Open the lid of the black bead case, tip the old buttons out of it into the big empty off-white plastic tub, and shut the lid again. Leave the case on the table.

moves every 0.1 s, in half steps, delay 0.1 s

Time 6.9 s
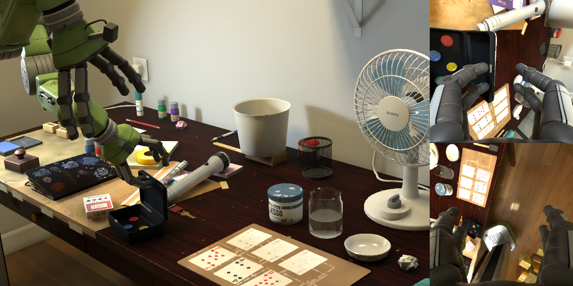C520 R453581516530595508455522413126t518426647i518574647m482574647r482426647e393557565 L458649617553575538562434543042t518529647i518471646m482471647r482529646e388599662

L513502511500508504500t500508500i500492500m500492500r500508500
L493500499506514506500t500513500i500487500m500486500r500513500
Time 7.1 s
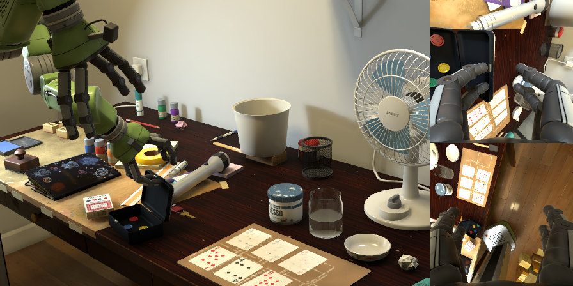C520 R453581516530595508455522413126t518426647i518574647m482574647r482426647e393557565 L461650619553577537564436541048t518532647i518468646m482468647r482532646e389600663

L474498487513520507500t500516500i500483500m500483500r500517500
L462496477516526509500t500517500i500482500m500482500r500518500
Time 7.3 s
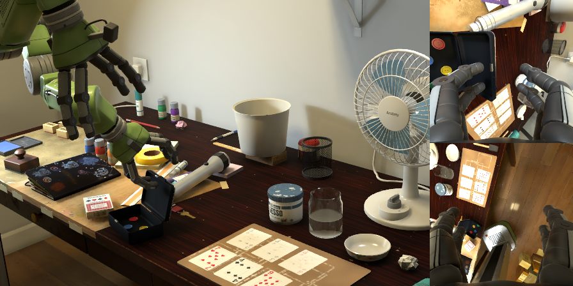C520 R453581516530595508455521413126t518426647i518574647m482574647r482426647e393557565 L458650617554576536569436533067t518542647i518459647m482459647r482541647e388600662

L459494475517530511500t500518500i500481500m500482500r500519500
L459494475517530511500t500517500i500481500m500482500r500519500
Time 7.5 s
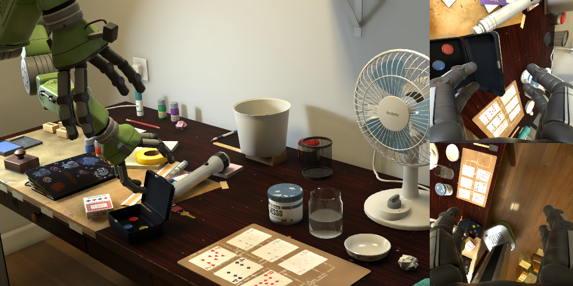C520 R453581516530595508455522413126t518426647i518574647m482574647r482426647e393557565 L454649614554576535575437521090t518553647i518448647m482448647r482552647e386600662

L459494475517530511500t500519500i500482500m500482500r500518500
Re502498499 L459494475517530511500t500512500i500485499m500484499r500515499e487504489
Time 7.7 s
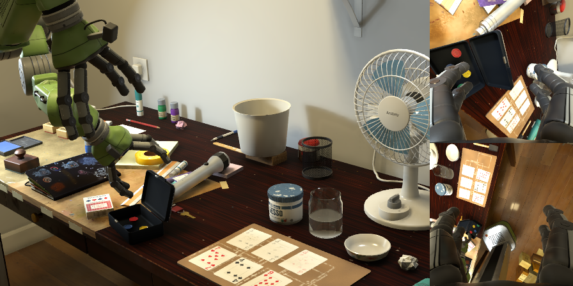C520 R453581516530595508455522413126t518426647i518574647m482574647r482426647e393557565 L450649611555576534579439508114t518565647i518435647m482436647r482565647e384599661

L459494475517530511500t500508500
L460494477517530511500t500505499i500496500m500496500r500504500
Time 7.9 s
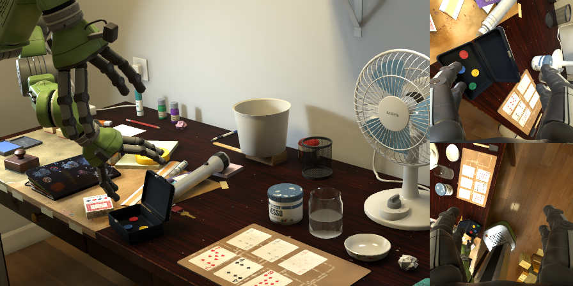C520 R453581516530595508455522413126t518426647i518574647m482574647r482426647e393557565 L445648608556576533582442494126t518572647i518427646m482427646r482573646e383600660

L463498479517528511500t500502499
L468504483517528514500
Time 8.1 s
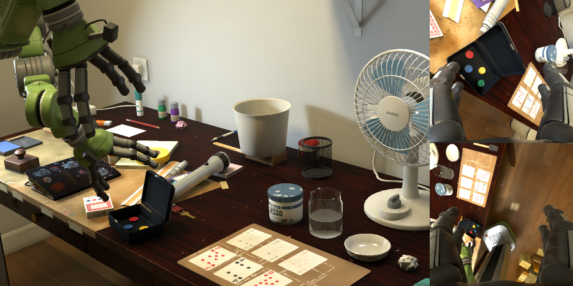C520 R453581516530595508455522413126t518426647i518574647m482574647r482426647e393556565 L441648605557576532582447481126t518574647i518426646m482426646r482574646e382600659

L476510490517530514500
L485514497517530514500
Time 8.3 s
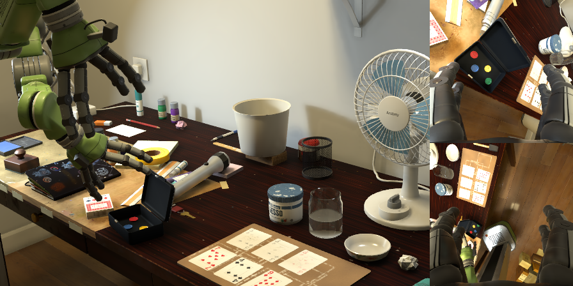C520 R453581516530595508455522413126t518426647i518574647m482574647r482426647e393557565 L439649604556577530582453468126t518574646i518426647m482426647r482574647e381600659

L492518502515528515500
L493520504516528516500
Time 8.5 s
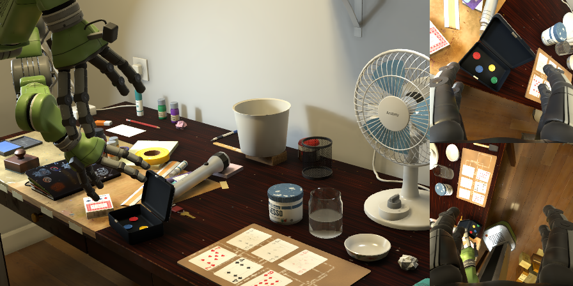C520 R453581516530595508455522413126t518426647i518574647m482574647r482426647e393557565 L438651604555578529581460457126t518574646i518426647m482426647r482574647e381600660

L492520502515528515500
L492518502515528515500
